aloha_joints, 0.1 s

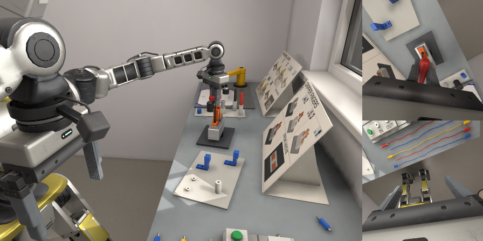R joints 119 47 -84 119 -59 103 -103, 320 -160 328, 0 0 -100, 0 -100 0, 110. L joints 72 80 -59 71 82 -102 -143, 392 586 191, 0 0 -100, -74 67 0, 17. Torso joints 360. Base. Camera 564 -375 577, -29 85 -43, 95 30 -4
[1.263, 1.399, -1.027, 1.236, 1.439, -1.777, -2.500, 0.16, 2.081, 0.820, -1.469, 2.075, -1.024, 1.800, -1.803, 1.00, 0.360, 0.000, 0.000, 0.000]

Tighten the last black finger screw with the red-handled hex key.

[1.266, 1.394, -1.009, 1.234, 1.429, -1.796, -2.261, 0.00, 2.081, 0.820, -1.469, 2.075, -1.024, 1.800, -1.803, 1.00, 0.360, 0.000, 0.000, 0.000]
